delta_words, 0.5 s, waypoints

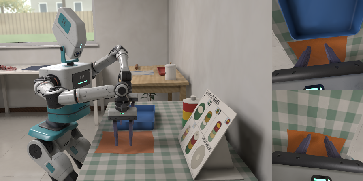R -71 519 1190, 0 100 0, -100 0 2, 54. L -65 510 1449, -1 98 -20, 100 0 -4, 54. Base. Camera 571, -1 22 98, 100 3 0

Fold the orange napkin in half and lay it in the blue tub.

R right 0 L left 1 down 8 near 6 tipaway 0 B500500500
